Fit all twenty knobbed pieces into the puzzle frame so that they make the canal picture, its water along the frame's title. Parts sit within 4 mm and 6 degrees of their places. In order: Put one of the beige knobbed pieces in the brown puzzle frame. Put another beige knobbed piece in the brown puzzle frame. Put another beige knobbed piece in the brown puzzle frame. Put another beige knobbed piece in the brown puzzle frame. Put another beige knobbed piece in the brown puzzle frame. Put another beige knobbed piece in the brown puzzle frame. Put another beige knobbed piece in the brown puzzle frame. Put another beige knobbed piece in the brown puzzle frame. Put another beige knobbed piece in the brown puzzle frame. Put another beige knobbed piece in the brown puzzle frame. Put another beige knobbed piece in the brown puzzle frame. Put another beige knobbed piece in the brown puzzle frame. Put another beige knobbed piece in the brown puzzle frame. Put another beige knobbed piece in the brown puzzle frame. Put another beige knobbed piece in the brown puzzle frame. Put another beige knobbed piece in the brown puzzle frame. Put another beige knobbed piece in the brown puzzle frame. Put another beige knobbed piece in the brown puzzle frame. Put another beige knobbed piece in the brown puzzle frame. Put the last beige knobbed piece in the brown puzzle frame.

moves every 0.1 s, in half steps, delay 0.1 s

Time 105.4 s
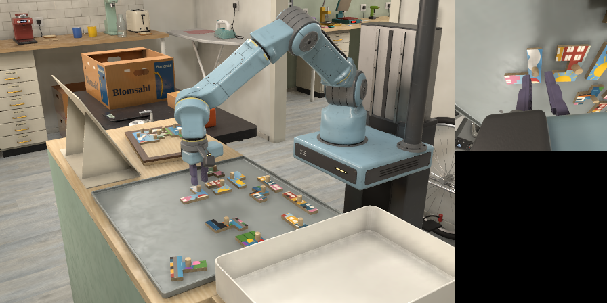C521 R477628532500600500579500562021e543536556

R502520498
R500520500
R500516500
R500512502
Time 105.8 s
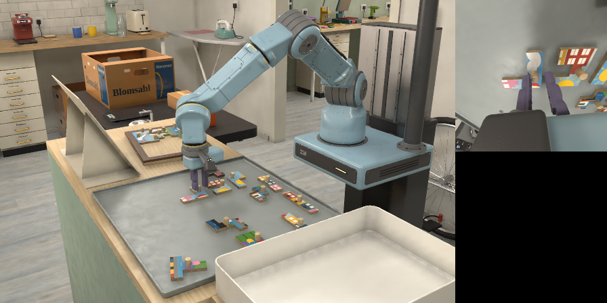C521 R477632532500600500579500562021e542537555

R502508500
hold
hold
hold
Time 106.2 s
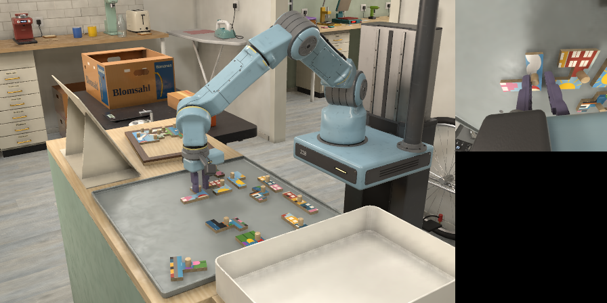C521 R477633532500600500579500562021e542538555

R500500500500498500479
hold
hold
hold
hold
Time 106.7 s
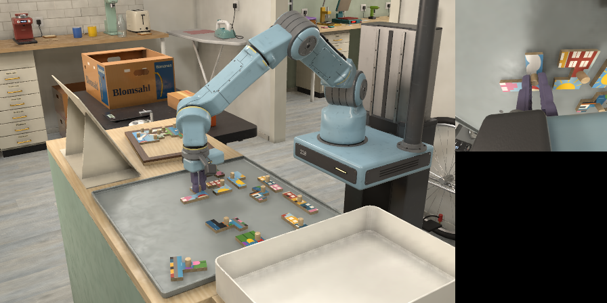C521 R477633532500600500578500562011e542538555

hold
R500484500
R498466502
R494450513500490500500
